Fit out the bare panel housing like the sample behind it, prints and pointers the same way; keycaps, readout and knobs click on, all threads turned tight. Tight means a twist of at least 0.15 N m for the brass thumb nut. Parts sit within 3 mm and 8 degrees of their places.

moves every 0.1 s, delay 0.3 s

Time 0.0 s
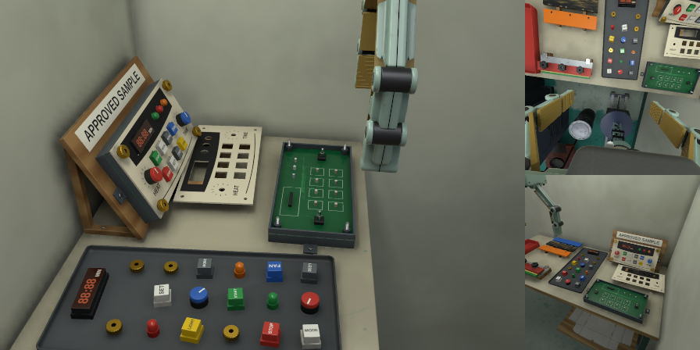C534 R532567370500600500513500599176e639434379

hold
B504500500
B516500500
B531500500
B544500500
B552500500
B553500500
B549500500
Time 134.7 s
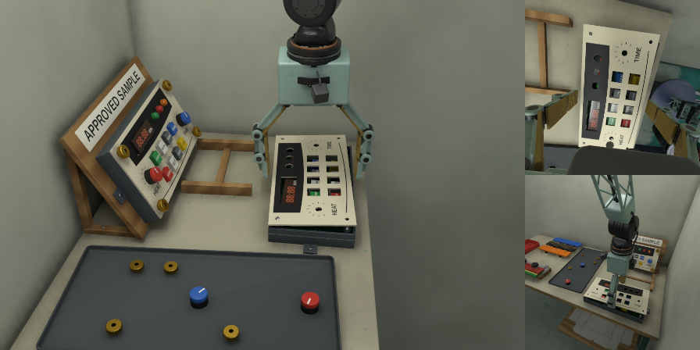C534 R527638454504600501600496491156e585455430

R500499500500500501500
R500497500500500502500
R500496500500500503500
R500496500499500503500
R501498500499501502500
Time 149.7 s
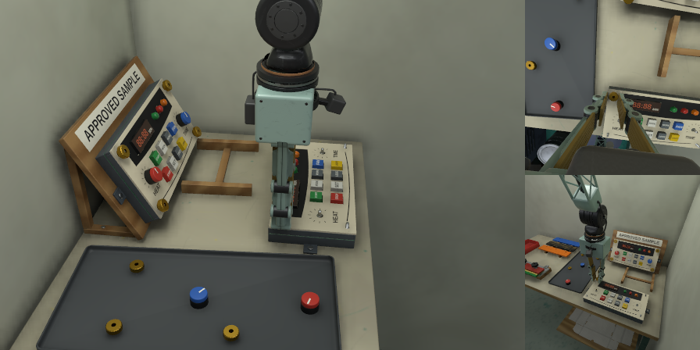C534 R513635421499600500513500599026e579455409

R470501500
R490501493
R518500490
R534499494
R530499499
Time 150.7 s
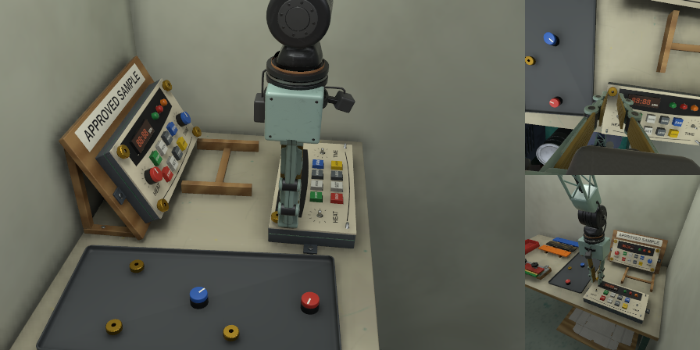C534 R514635422499600500513500599027e581453410

R517500490
R535499494
R530499500
R511499507
R483501509
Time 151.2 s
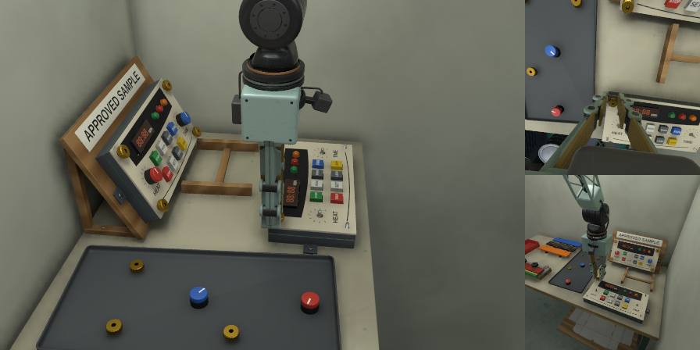C534 R509635421500600501513499599026e577457409

R465501506
R469501501
R490500493
R518500490
R535500493
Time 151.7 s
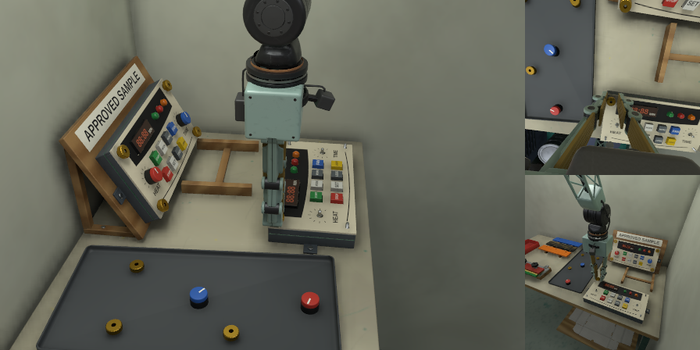C534 R506635423500600499513500599026e578456410

R531500499
R511499507
R483500510
R465500507
R469501500
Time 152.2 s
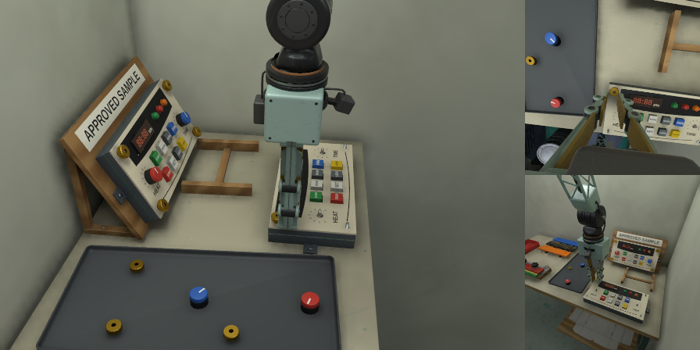C534 R514635421499600501513500599026e581454409

R489501493
R517500490
R535499493
R531499499
R511499507
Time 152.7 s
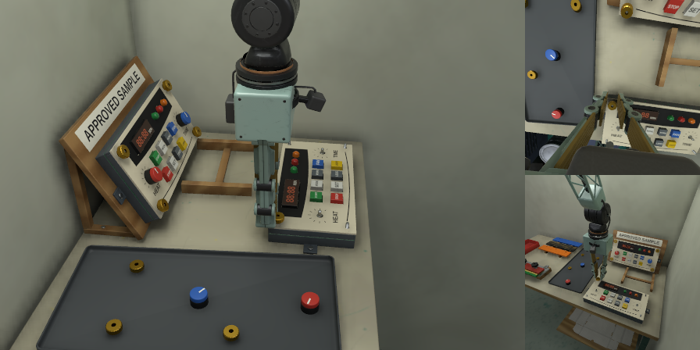C534 R505635422501600500513500599027e576458410

R483501510
R465501507
R469501500
R490500493
R518500490
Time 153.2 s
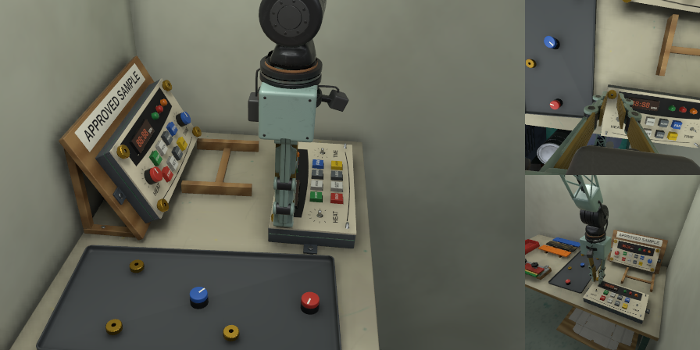C534 R510635422499600500513500599026e580454410

R534500494
R531500499
R511500506
R483500510
R465500507
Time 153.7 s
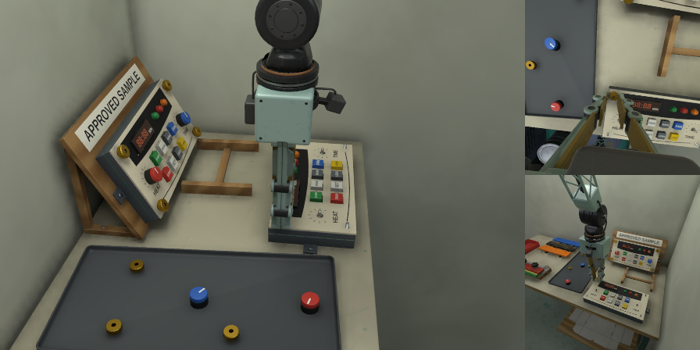C534 R513635421499600501513499599026e579455409

R469501500
R489501493
R518500491
R535499494
R531499499
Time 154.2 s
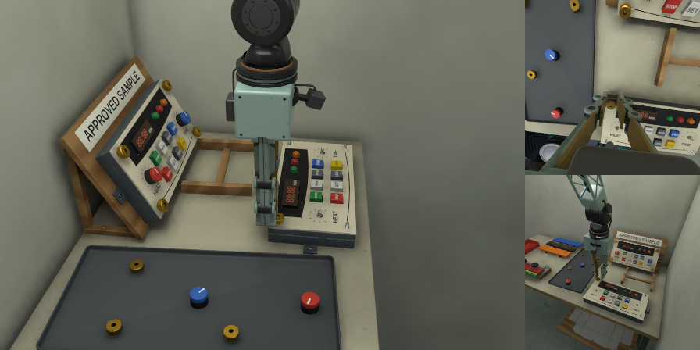C534 R504635422501600499513501599026e576458411

R511500506
R483501509
R465500507
R469501501
R489501494
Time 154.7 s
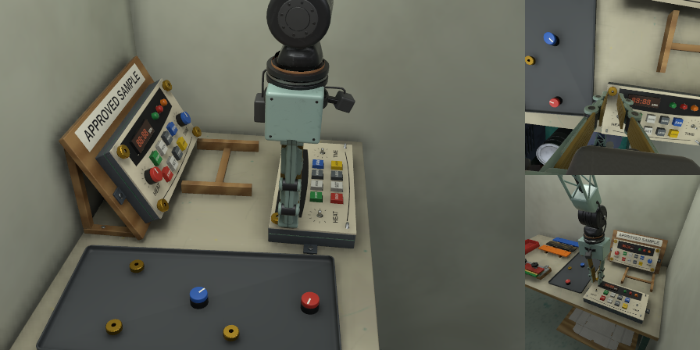C534 R514635422499600500513500599027e581453410

R517500490
R534499493
R532499499
R512500507
R484501510
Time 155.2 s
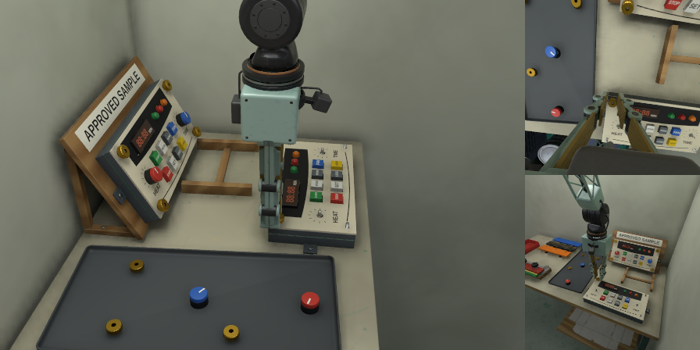C534 R509635421500600500513500599026e577457409

R465500506
R468501500
R487501494
R507500495
R517499500
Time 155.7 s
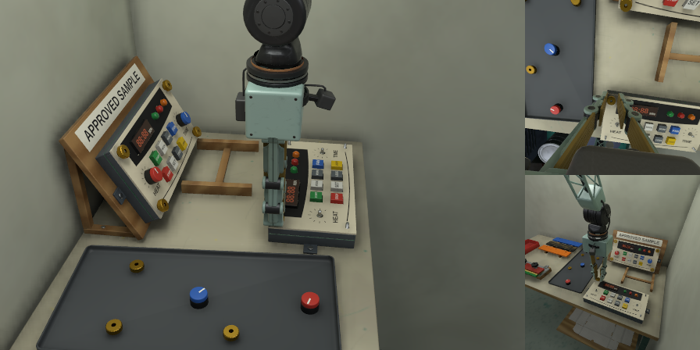C534 R506635423500600499513500599026e578456411

R516499501
hold
hold
hold
R500500500500500499485
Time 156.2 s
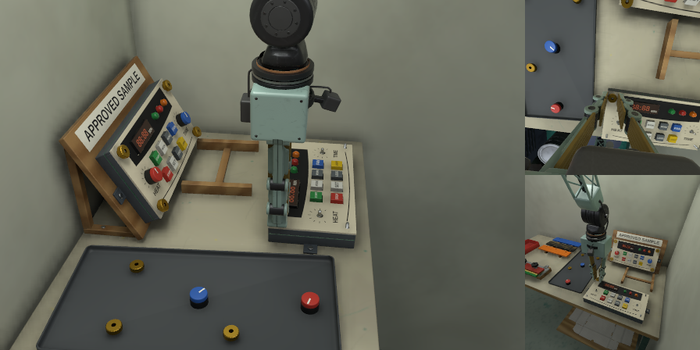C534 R510635422499600500513500599026e579456410

hold
hold
hold
hold
hold
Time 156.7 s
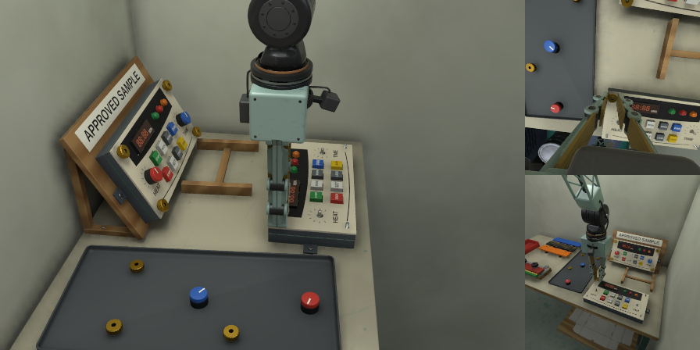C534 R510635422500600500513500599021e579456410

R499500500500503501500
R499501500500518500500
R499503500500534500500
R499503500500542500500
R500503500500543501500
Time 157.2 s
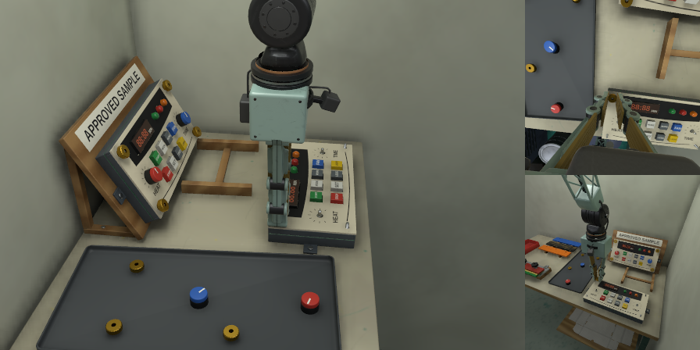C534 R510635422500600500516500599020e579456410

R501503500500543501500
R501502500500543500500
R500502500500543499500
R500502500500542500500
R500502500500543501500
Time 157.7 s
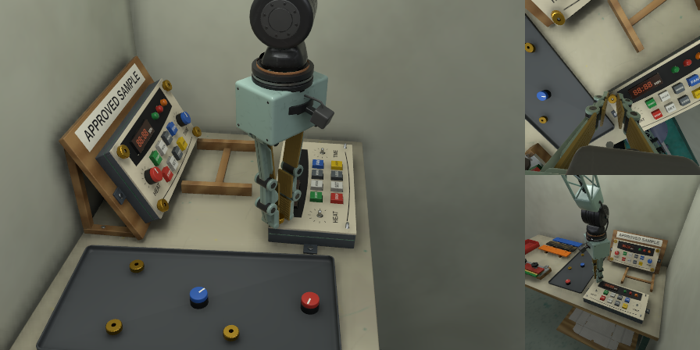C534 R509636422499600500579500562021e579456410

R500501500500541500500
R500501500500526499500
R500501500500510500500
hold
hold
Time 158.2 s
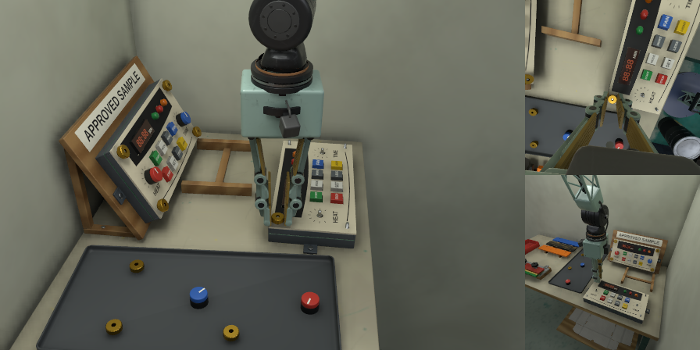C534 R509636422501600500600499493021e578456410

R500501500499499500512
hold
hold
hold
hold
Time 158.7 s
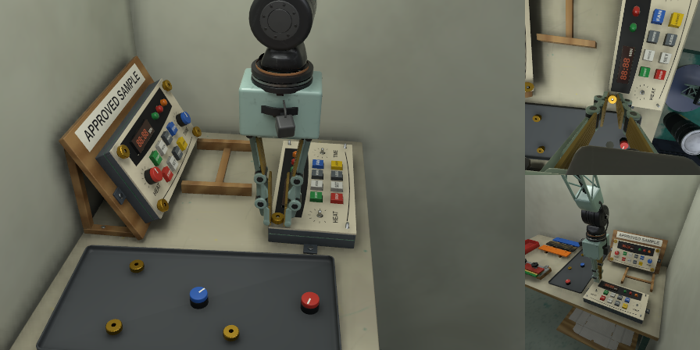C534 R509636422500600500599500489021e578456410

hold
R500498500
R500491499
R499484495500498500500
R494481481500491500500
R489484466501482499500
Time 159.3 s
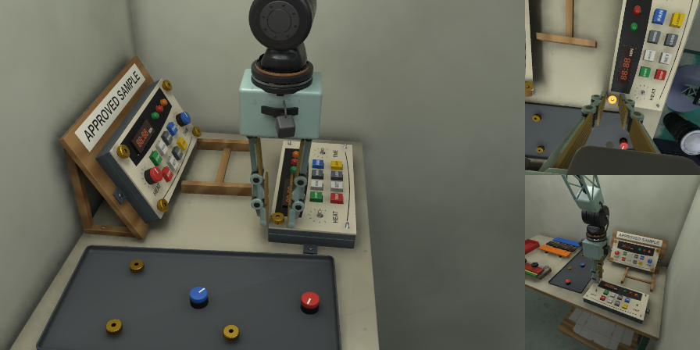C534 R509636422500600500599500490033e578456410

R485491454501475499500
R483497448500472500500
R482500445499470500500
R483501444499470500500
R483501445499470500500
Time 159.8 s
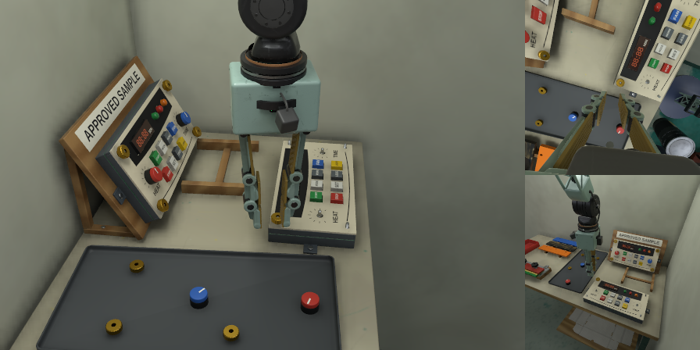C534 R505628409500600501599500513033e580453401

R483501446499470501500
R484504450498472501500
R487509457498476500500
R491516472498483500500
R494521485498489501500
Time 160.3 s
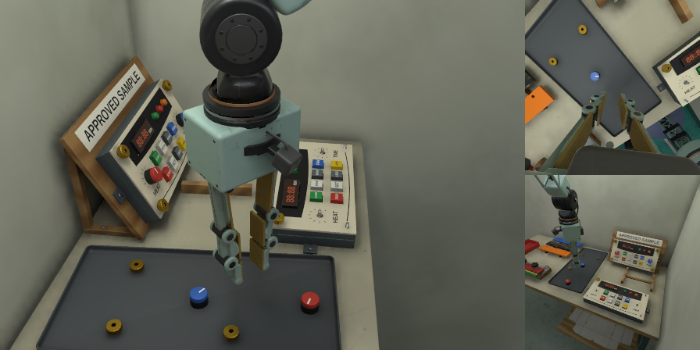C534 R495628380501600502577499564033e575457384

R498519495498494501500
R500512499
hold
hold
R500500500
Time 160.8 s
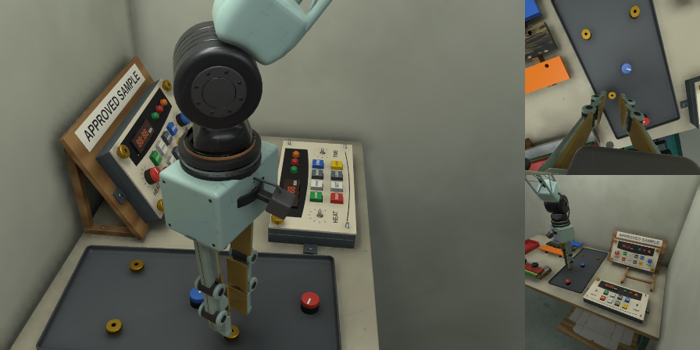C534 R491636367501600501555499583033e569464376

hold
hold
hold
R500507500
R500513500
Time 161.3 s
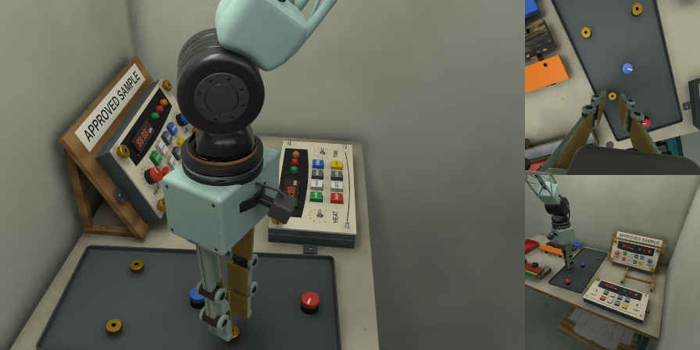C534 R491637367500600500555500583033e569465376

R500515499
R500511500
R500507500
R500504500
hold
hold
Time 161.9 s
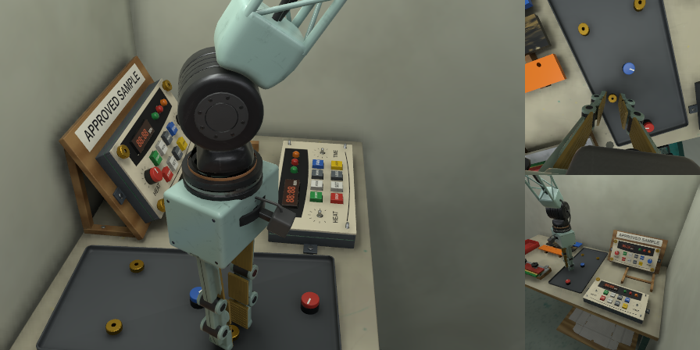C534 R491643367500600500555500583033e566468376

hold
R500500500500500500478
hold
hold
hold
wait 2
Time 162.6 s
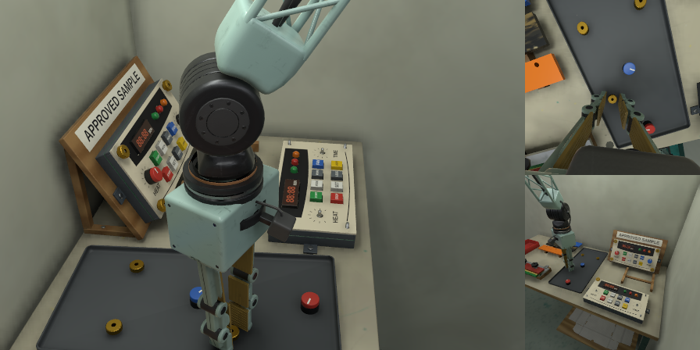C534 R491644367500600500555500583033e566468376

R500495500
R500486500
R501474503500498500500
R502462508500493500500
R505464523500489500500
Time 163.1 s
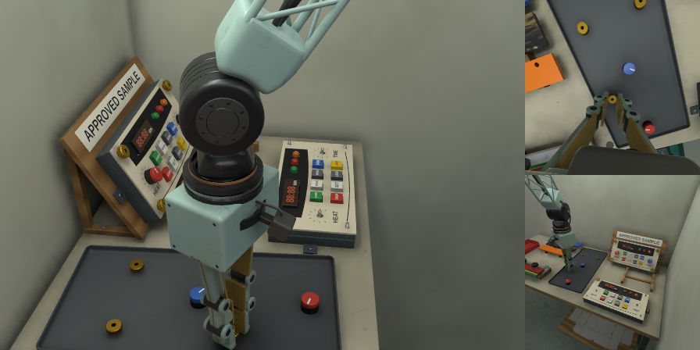C534 R491643367500600500555500583020e566468376

R508478542500487499500
R511493557500487499500
R513498561500486499500
R513499561501486499500
R512501560502486499500
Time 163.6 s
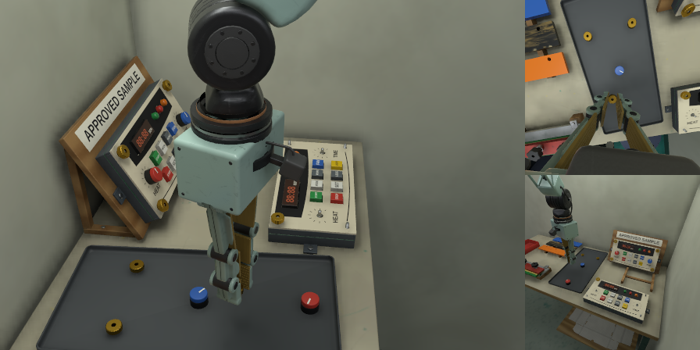C534 R493628376499600500543500590020e575458382

R512501560502487499500
R512500561502486500500
R512500561502486500500
R512500561502486500500
R512500560502486500500
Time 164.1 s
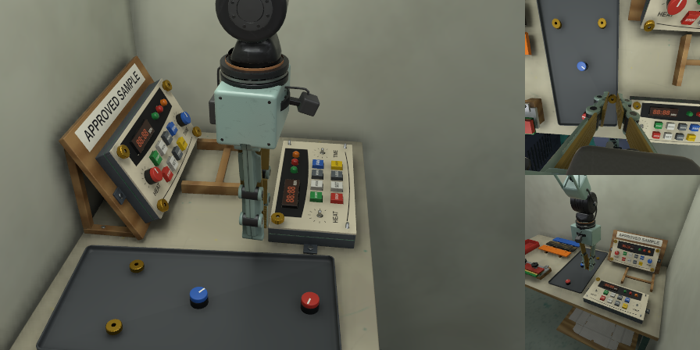C534 R500628408500600498518502598020e578455401

R513500560502486499500
R513500560502486499500
R512500560502486500500
R512500560502486500500
R512501561502487500500
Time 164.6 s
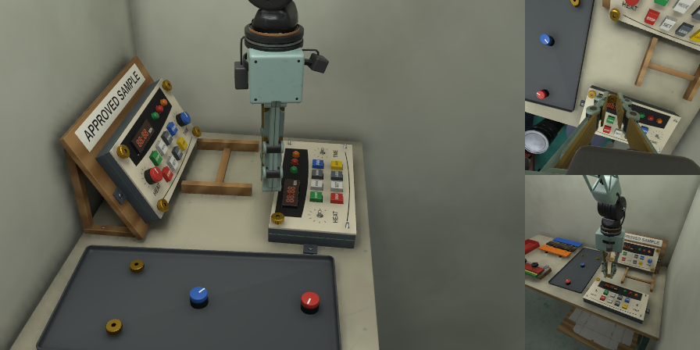C534 R507627440500600499492501600020e583454420

R511501559502487500500
R510500554502488500500
R510502546502490500500
R508505537502492500500
R505508525502495499500
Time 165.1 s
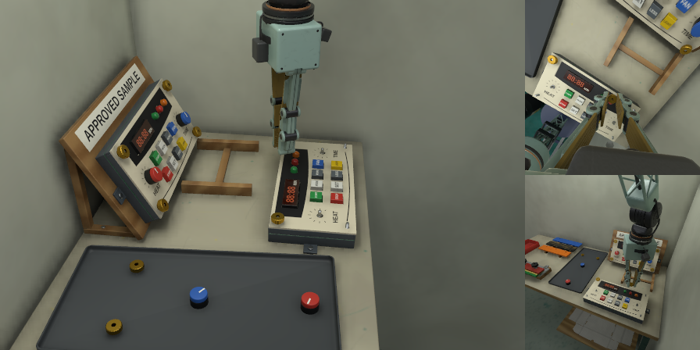C534 R514628471500600499467501594020e587456438

R502509513
R500507505
hold
hold
hold
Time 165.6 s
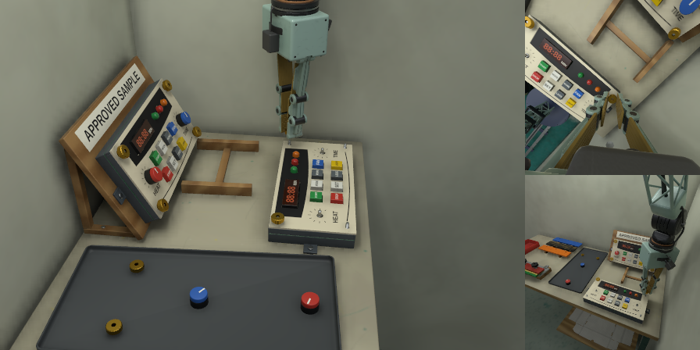C534 R518630488500600499456501590020e588460449

hold
R499504500
R499507500
R499508500
R500506500
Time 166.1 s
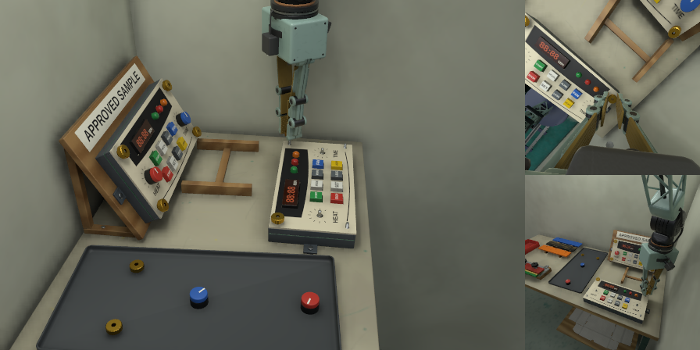C534 R518631489500600500456500590020e588460448

R500505500500500501500
R500505500500503501500
R500503500500516501500
R500502500500531500500
R500502500500539500500
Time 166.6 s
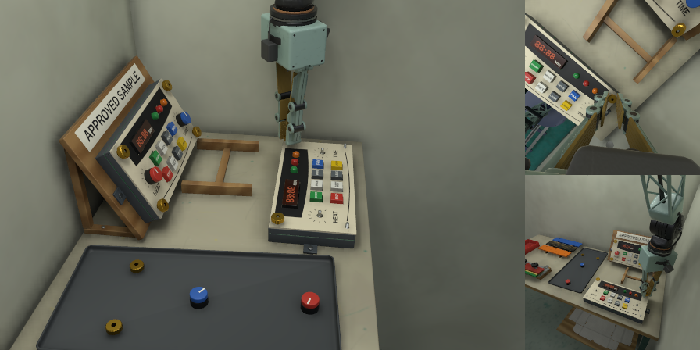C534 R518635489500600500456500590020e586462449

R500502500500538500500
R500502500500524500500
hold
R500501500500502500500
hold
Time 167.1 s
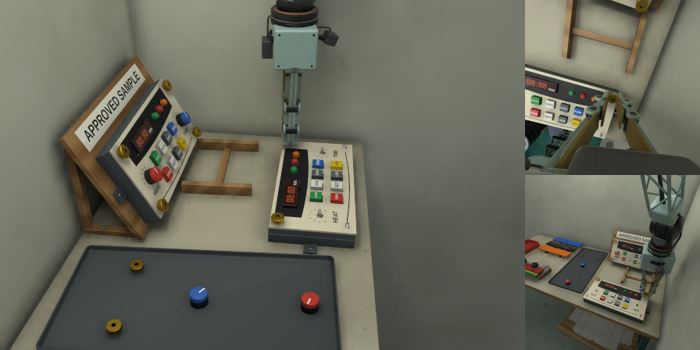C534 R518635489500600500505500600020e586462450

hold
R500502500500500500510
R500502500500500500506
hold
hold
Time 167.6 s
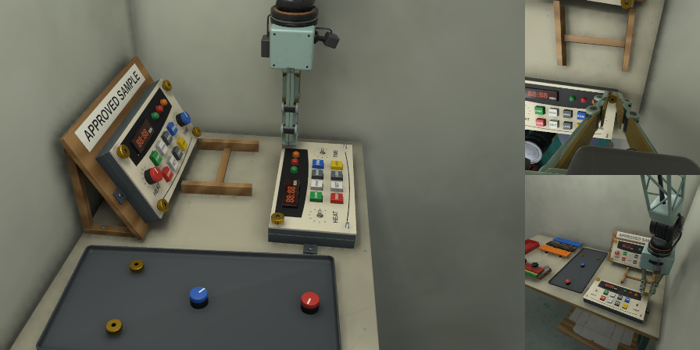C534 R518635489500600500513500599020e586462450

R498499500
R490499504
R483499506
R486500501
R497500493
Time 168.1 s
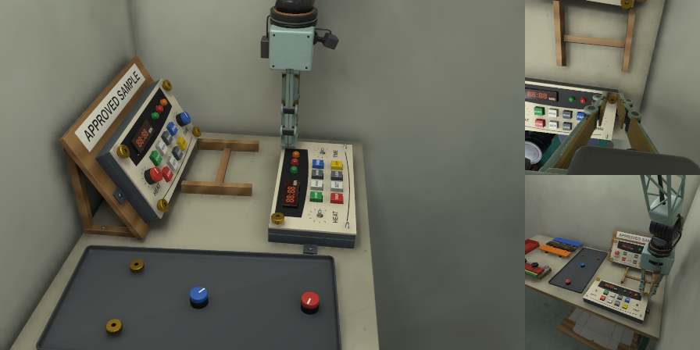C534 R517635489500600500513500599026e586462450

R519500490
R535500493
R531500500
R510499507
R482500510
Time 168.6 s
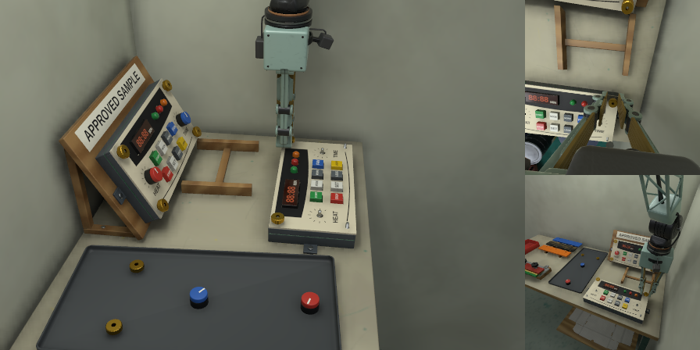C534 R518635488500600501513499599027e585463449

R465500507
R469501500
R490501493
R518500490
R535500494
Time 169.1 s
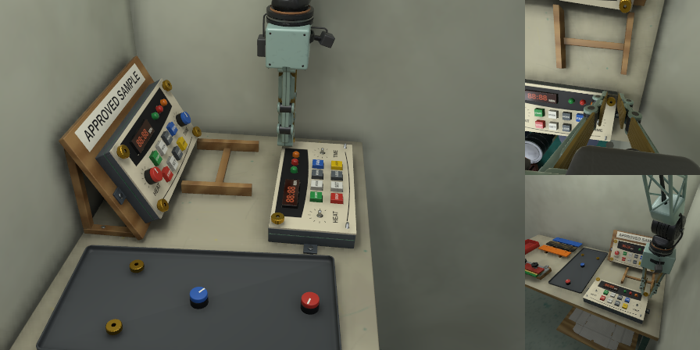C534 R514635490500600499513501599026e585463450

R531499500
R510499507
R482501510
R465501507
R470501501
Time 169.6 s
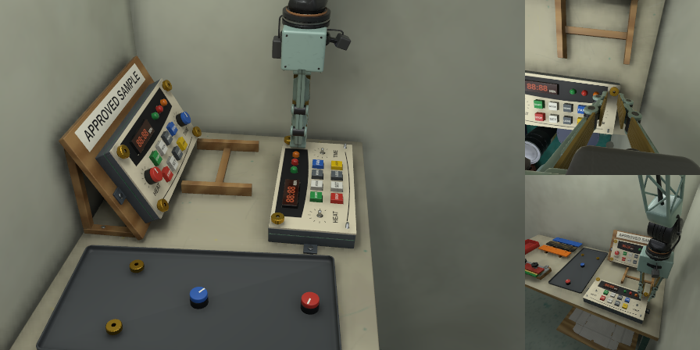C534 R523635488499600501513499599026e589460449

R490500494
R518500490
R534500493
R530500499
R510499507
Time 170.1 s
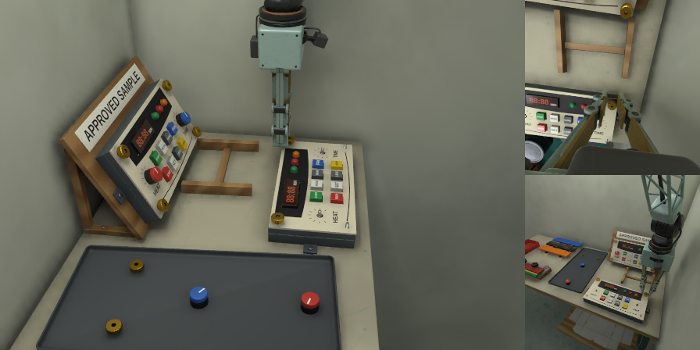C534 R514635489501600500513500599027e584465450

R483500510
R466500507
R470501501
R489501494
R517500490
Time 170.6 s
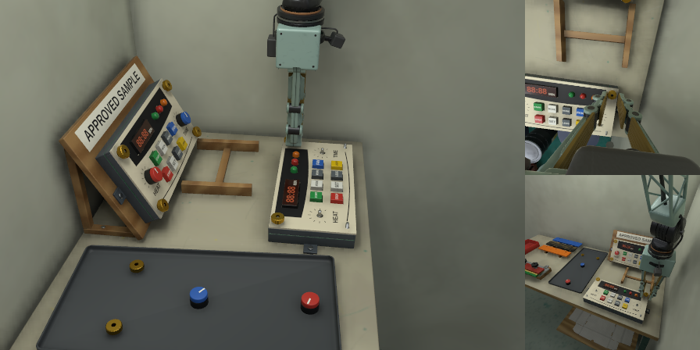C534 R519635489499600500513500599027e588461450

R535500493
R531500499
R510499507
R482500510
R466500507
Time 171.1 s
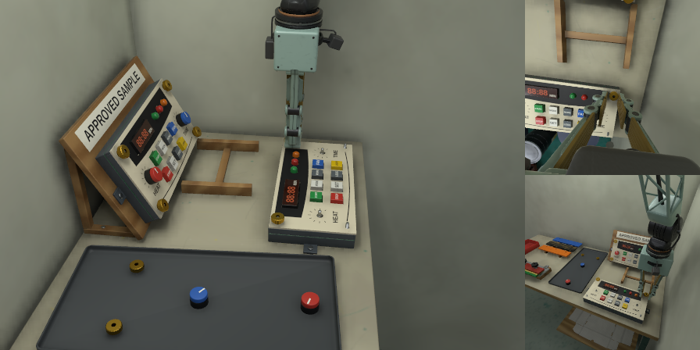C534 R522635487500600501513500599026e587461449

R470501501
R490501494
R517500490
R534500493
R531499500
